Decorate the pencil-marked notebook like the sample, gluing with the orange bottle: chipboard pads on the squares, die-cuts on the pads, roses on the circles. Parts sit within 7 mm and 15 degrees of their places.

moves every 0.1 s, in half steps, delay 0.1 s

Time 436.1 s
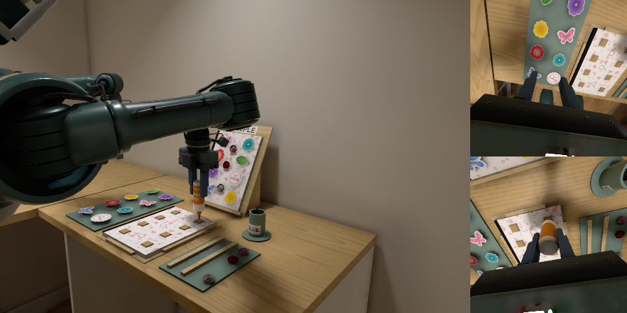C513 R478585478500600500579500438030e504515409 L411563505500600500578500438043e337515511

R482482480
R470486464
R464496457
R465504460
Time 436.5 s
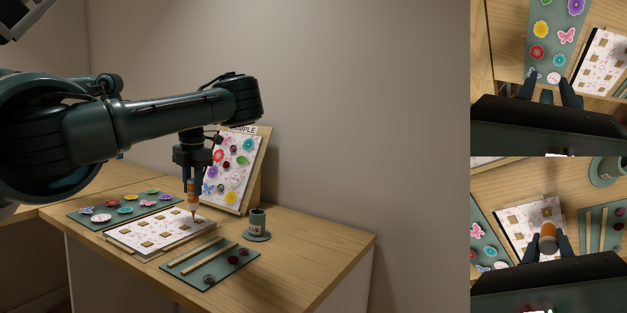C513 R473582472500600500579500438030e506512405 L411563505500600500578500438043e337515511

R477510473
R490512487
R497514497
R498512499
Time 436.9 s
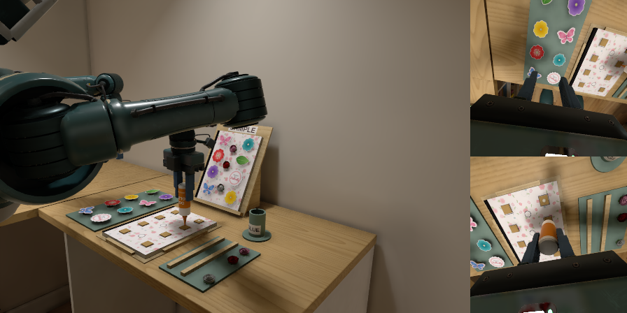C513 R470584468500600500579500438030e507513404 L411563505500600500578500438043e337515511

R498498499
R494486493
R479482478
R462486461e502480490
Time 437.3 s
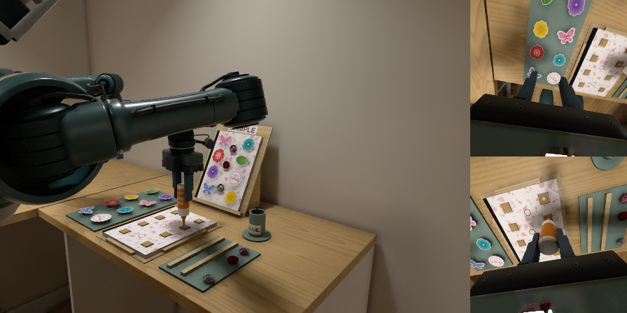C513 R469583467500600500579500438030e507513404 L411563505500600500578500438043e337515511

R454496453
R456504456
R471510471
R488514487
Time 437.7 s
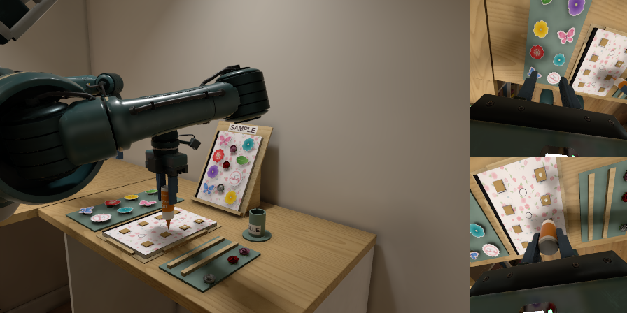C513 R459583457500600500579500438030e507510402 L411563505500600500578500438043e337515511

R497514497
R500510500
R499496497
R495486491
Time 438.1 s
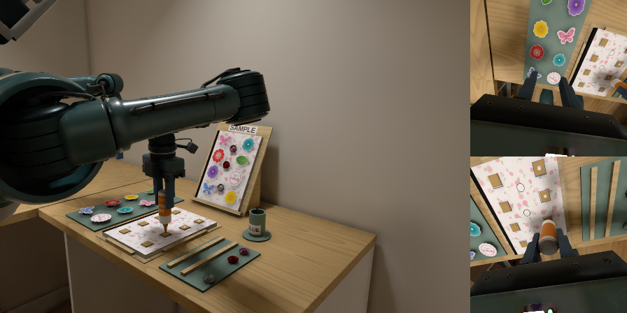C513 R459585457500600500579500438030e508511402 L411563505500600500578500438043e337515511

R483484473
R471488454
R465496442
R466504445
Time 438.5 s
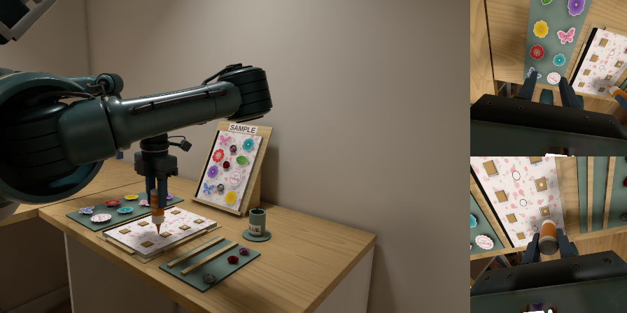C513 R455582450500600500579500438030e508509400 L411563505500600500578500438043e337515511

R478510463
R490514483
R495514496
R498512499
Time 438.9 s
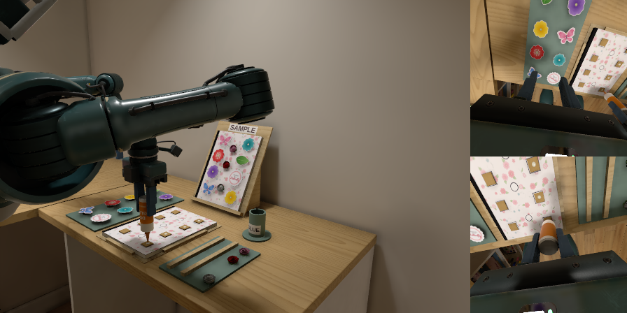C513 R451585443500600500579500438030e509510399 L411563505500600500578500438043e337515511

R499498502e497490503
R493488506
R475482524
R455484540
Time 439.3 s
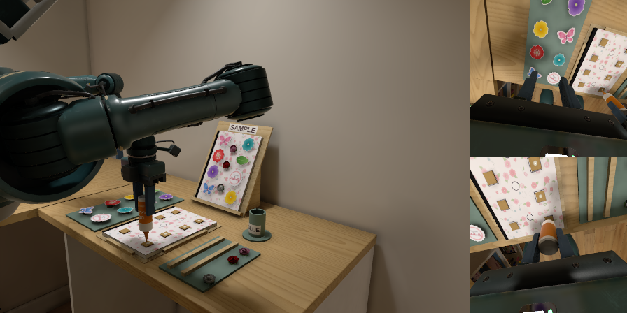C513 R449583444500600500579500438030e508509400 L411563505500600500578500438043e337515511

R441492554
R435498558 L501502503500498500500
R441502554 L506508511500486500500
R452506543 L511516522500474500500
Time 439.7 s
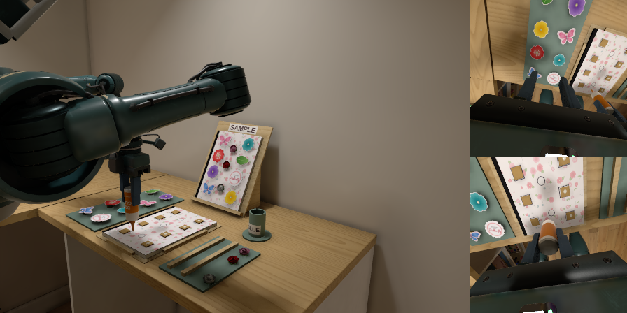C513 R436582456500600499579500438030e497509416 L412564506500600500581500441043e337515511

R471512527 L513520527500466500500
R487514512 L513520527500464500500
R497514503 L512516524500462500500
R500510500 L512516522500462500500
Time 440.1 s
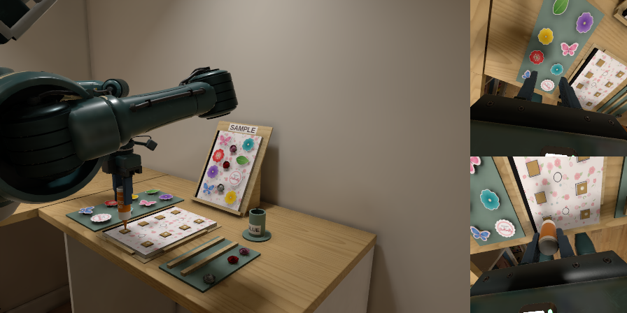C513 R431585460500600500579500438030e493510420 L414568511500600500592500461043e339516511

R502496501 L511516522500462500500
R506488507 L511516522500462500500
R518482525 L511514522500462500500
R530486543 L509514519502464501500
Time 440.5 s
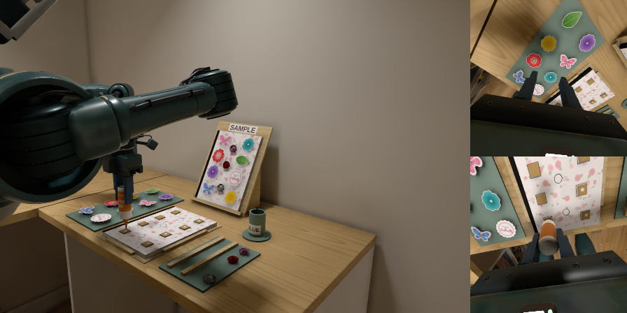C513 R432583461500600500579500438030e493511420 L416571515500600500599500488043e341518512

R535496551 L509514519502464501500
R534504549 L509514519500462500500
R523510533 L508514518500462500500
R511512515 L508512518500462500500
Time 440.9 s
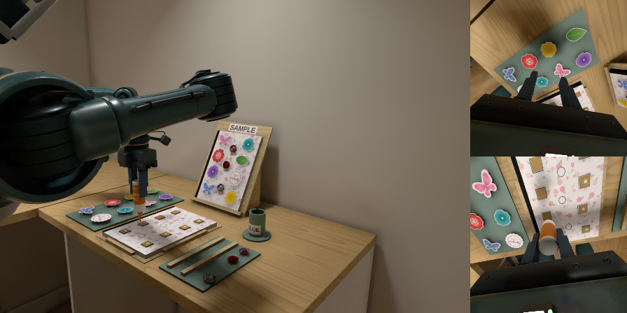C513 R439583471500600500579500438030e493512421 L418574520500600500599500516043e344519512

R502514505e497500503 L508512518500462500500
R502510501 L508512516500464500500e511496500
R502496501 L508512516500464500500
R507486505 L510510517500462500500
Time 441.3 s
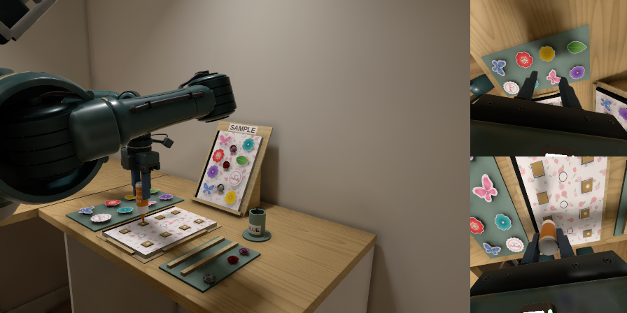C513 R440585472500600500579500438030e493512421 L420577523500600500591500542043e346519512

R519482523 L509514519500462500500
R532486539 L508514518500462500500
R537496548 L508512516500462500500
R536504545 L508512516500464500500
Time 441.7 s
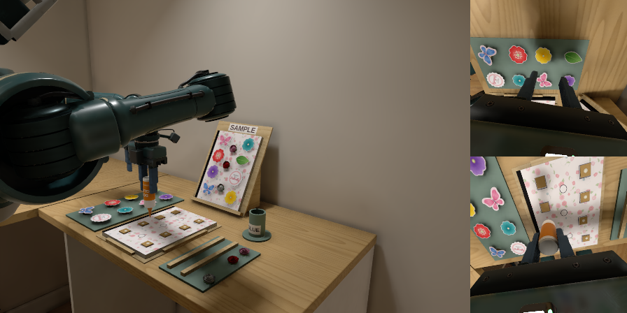C513 R445582478500600500579500438030e492512421 L422579527500600500575501566043e348520513

R525510530 L508512518500464500500
R510514513 L508512518500462500500
R502514505 L508512516503462499500
R501510503 L508512516503464499500
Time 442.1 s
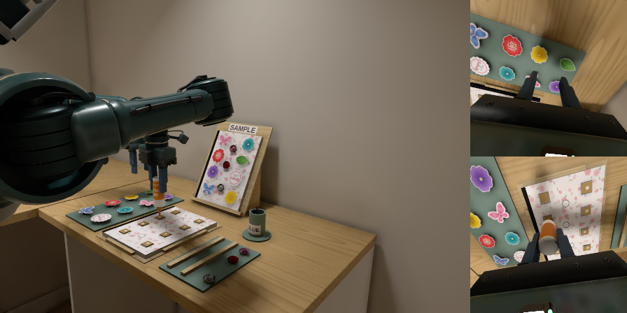C513 R449585484500600500579500438030e491515423 L424582531500600500551500586043e352522513

R502496501 L509514519500464500500
R505486504 L509514519500462500500
R519482521 L508514518500462500500
R533486535 L508514518500462500500
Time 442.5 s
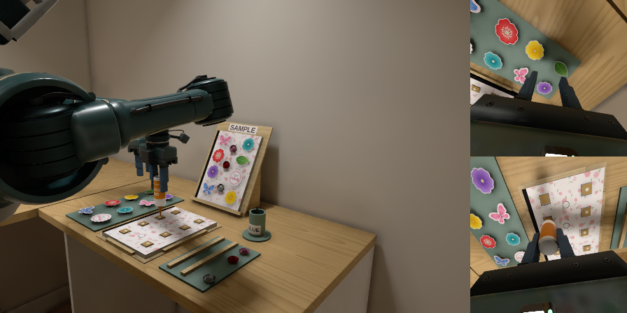C513 R450583485500600500579500438030e491514423 L425585535500600500528500596043e354523513

R538496544 L509516519500464500500
R537504541 L510516517500464500500
R525510528 L508518516500462500500
R512512513 L507520516500462500500
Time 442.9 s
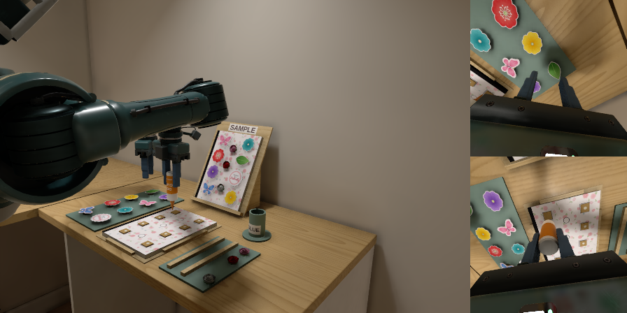C513 R458583493500600500579500438030e489516425 L427588539500600500501500600043e357525512

R503514503 L507522514500464500500
R500510500 L505526513500462500500
R501494498 L506530511500462500500
R503476497 L505532509502464501500
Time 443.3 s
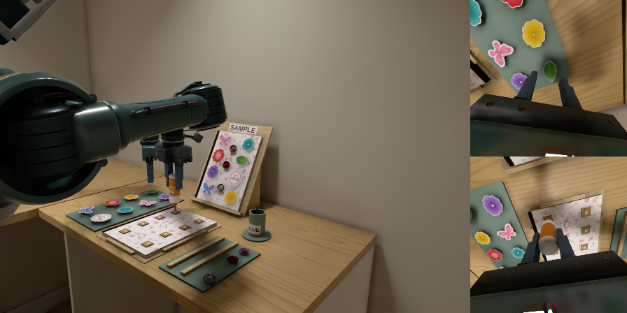C513 R458585494500600500579500438030e488517426 L429594542500600499470501595043e361528512

R516458493 L502532505502466501500
R526450489 L499532502500468500500
R522466489 L499520502501480498500
hold
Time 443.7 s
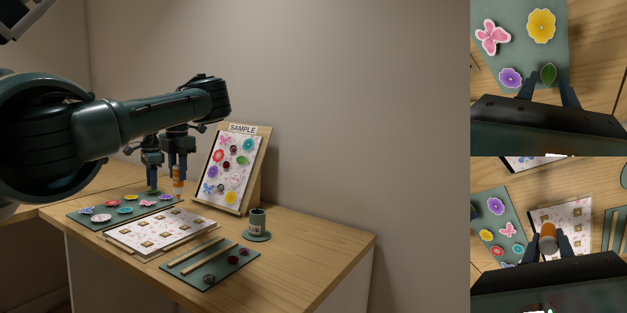C513 R462576492500600500579500438030e491513423 L429600543500600500450500586043e362531511

L500500500
hold
R502500496
R514498482 L501508498500504500500
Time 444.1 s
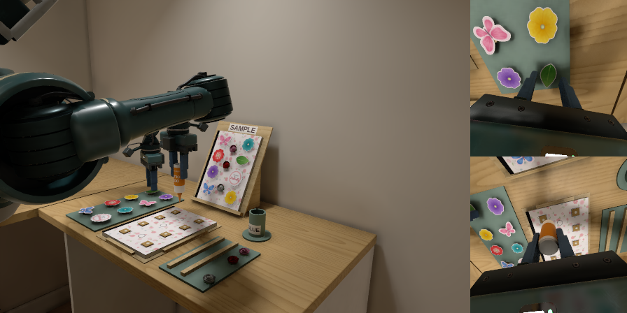C513 R462576492500600500579500438030e491513423 L429600543500600500450500586043e362531512

R531496461e534484464 L499516497
R550496436e552482441 L499518497500504500500
R562496417 L498512499
R568496409 L500506500
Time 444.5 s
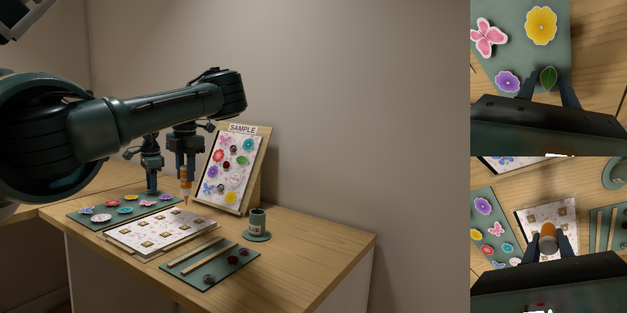C513 R470576482500600500579500438030e498511415 L429603542500600500452500588043e362532511

R570494408 L500502500
R570494408
R570496408
R570496408
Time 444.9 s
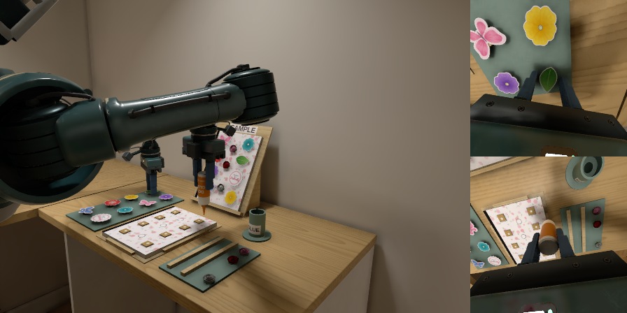C513 R487575460500600501579501438030e513510390 L429604542500600500452500588043e362533511

R570496408e526500396
R568494409e517500395
R564494414e511506401
R553496429
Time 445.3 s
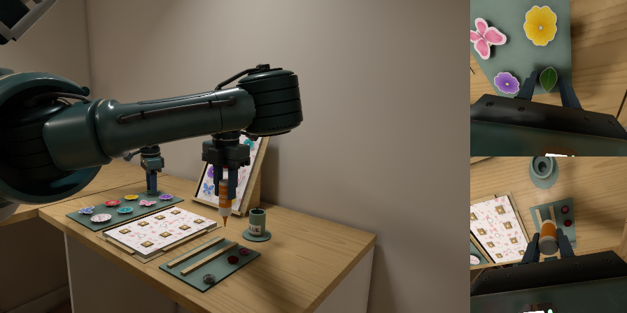C513 R500574443500600500579501438030e517511372 L429604542500600500452500588043e362533511

R538498451
R519500475
hold
R500500500
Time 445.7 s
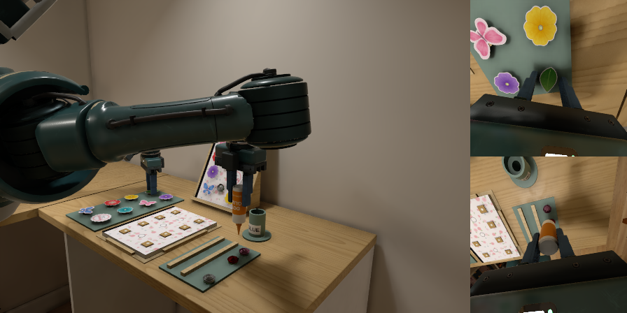C513 R507573434500600500579500438030e517512360 L429604542500600500452500588043e362532511

hold
L501500498500500500486
hold
L500500500
hold
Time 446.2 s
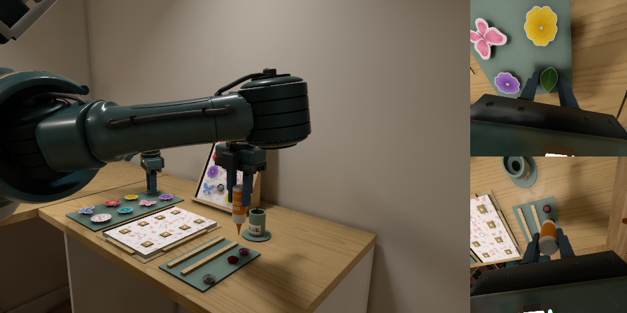C513 R507573434500600500579500438030e517512360 L429604542500600500452500588032e362532511

hold
hold
L501496498
L503482493500502500500
L509466482500506500500
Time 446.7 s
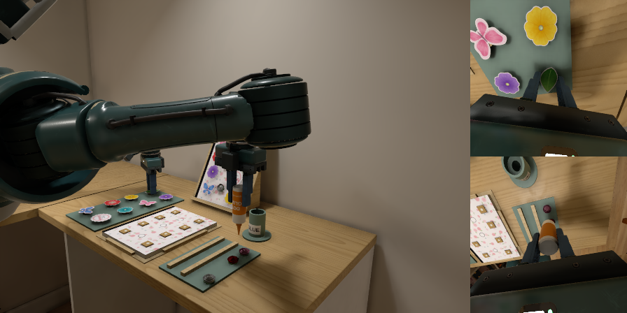C513 R507573434500600500579500438030e517512360 L429603542500600500452500588031e362532511

L525468456500516500500
L538478429499528502500
L542490420499534502500e523488497
L540496424500536500500e528490496
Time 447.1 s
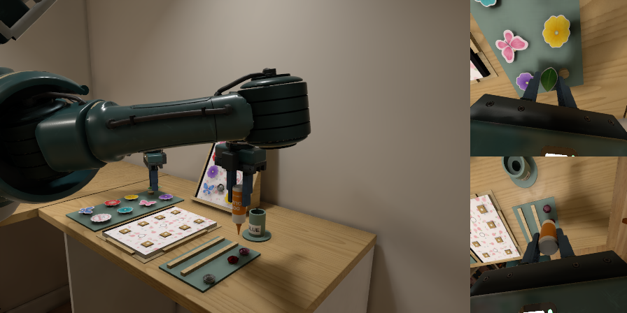C513 R507573434500600500579500438030e517512360 L435598531500600500466500594031e365529511

L538500429498536499500
L537502431498536499500
L536500435500536500500
L533500436500536500500
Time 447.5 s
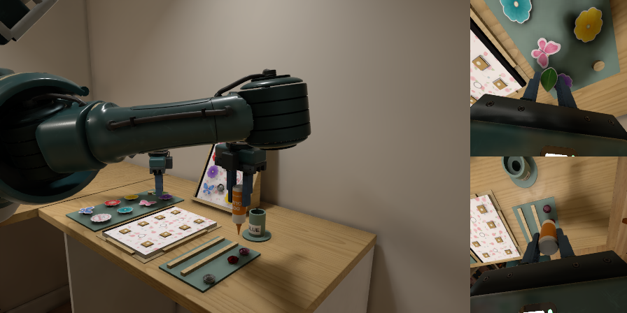C513 R507573434500600500579500438030e517513360 L443597516500600500492500600031e371528510

L532500438500536500500
L532500438498536499500
L532500438498536499500
L532500438500536500500
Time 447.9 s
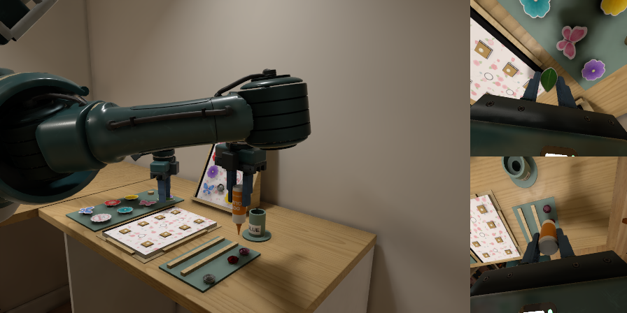C513 R507573434500600500579500438030e517513360 L449597504500600500515500599031e376529508

L535500436500538500500
L536500435500538500500
L536500433500536500500
L538500429500534500500
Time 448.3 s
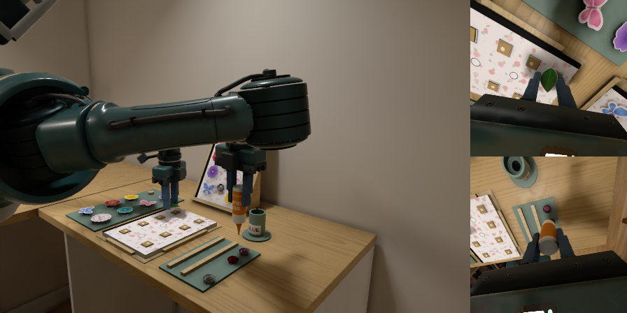C513 R507573434500600500579500438030e517513360 L457597491500600500542500591031e385529505

L540502424500534500500
L540506424499534497500
L531514439499526497500
L520518461500516500500
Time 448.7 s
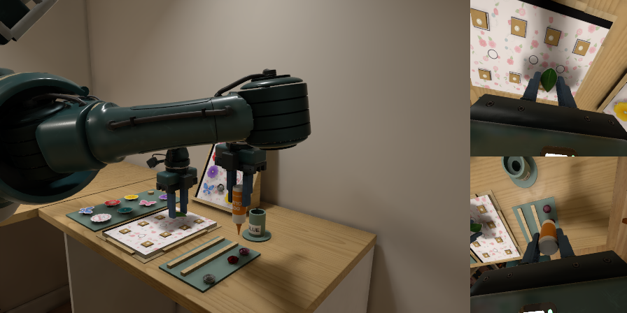C513 R507573434500600500579500438030e517513360 L466598473500600500566500575031e397531497

L509514482500508500500
hold
hold
hold
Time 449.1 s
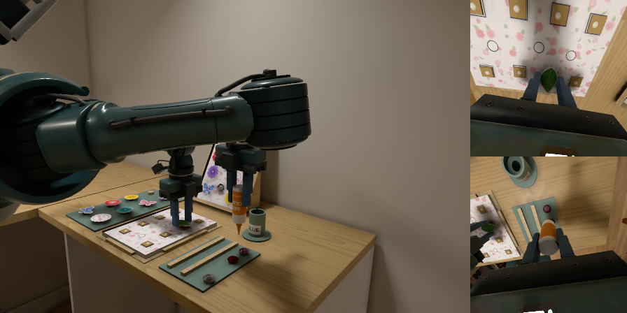C513 R507573434500600500579500438030e517513360 L468601470500600500570500572031e399532495

L504508502
L506516500
L504516500
L503512499
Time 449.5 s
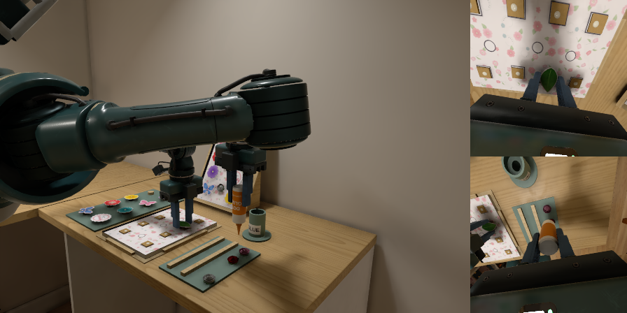C513 R507573434500600500579500438030e517513360 L469602470500600500569500572031e400533495

L500506500
hold
hold
L500502500502500501521
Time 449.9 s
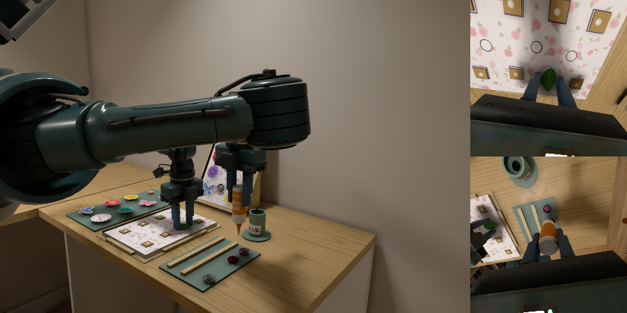C513 R507573434500600500579500438030e517513360 L469604470500600500569500572031e400534494

L500500500
L500498500500500500500
L498496499
L496484505
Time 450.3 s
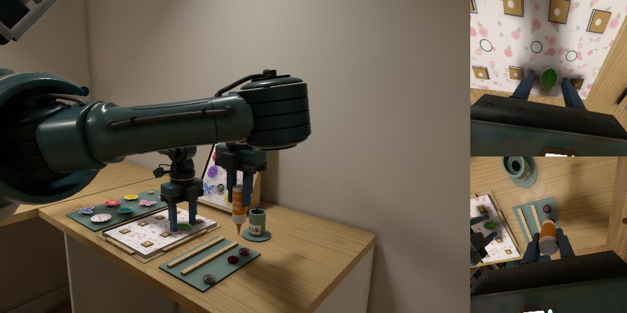C513 R507573434500600500579500438030e517513360 L469603470500600500569500572052e400533494

L490470513500498500500
L472466536500490500500
L452474558500482500500
L439486574500476500500
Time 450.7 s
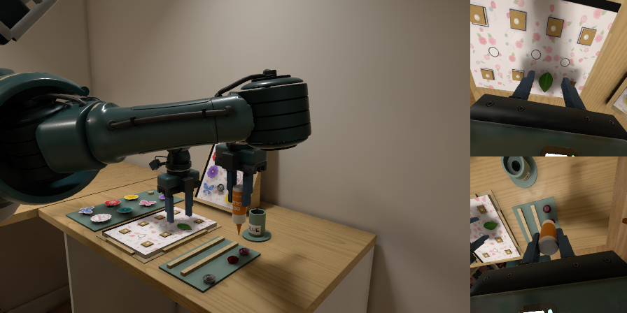C513 R507573434500600500579500438030e517513360 L465598475500600500566500575052e396531497

L436496577499474502500
L435502579499472502500e426488537
L435502579500470500500
L435500579500470500500
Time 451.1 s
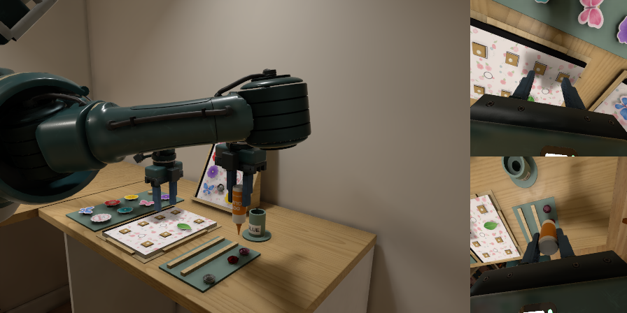C513 R507573434500600500579500438030e517513360 L451597492500600500550500587052e381528506

L436500577499470502500
L438502576499474502500
L442506571500476500500
L457516552500484500500
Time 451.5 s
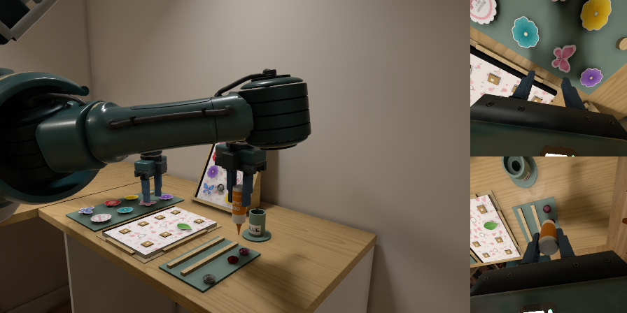C513 R507573434500600500579500438030e517513360 L437597508500600500531500595052e366527511

L475520529502490501500
L490516513
hold
L500500500500500500500
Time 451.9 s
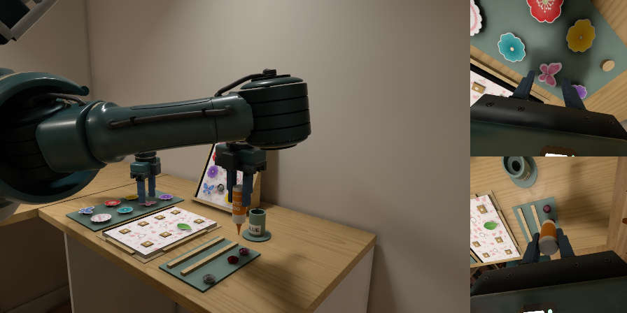C513 R507573434500600500579500438030e517513360 L432600514500600500524500597052e360529512

hold
L500500500
hold
L497506501
L496514500
L496518500500498500500
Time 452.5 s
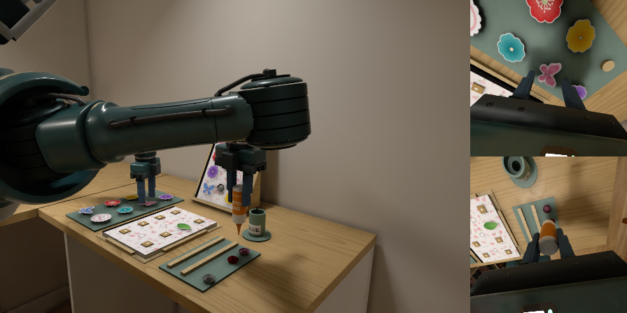C513 R507573434500600500579500438030e517513360 L432601514500600500524500597052e359529512

L499516502
L500510500
hold
hold
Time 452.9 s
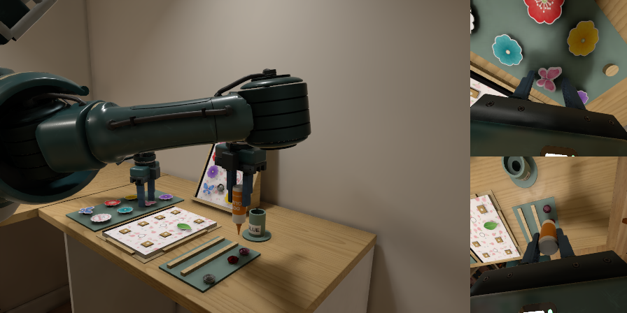C513 R507573434500600500579500438030e517513360 L432604514500600500523500597052e359530512

hold
L500500500500500500485
hold
hold
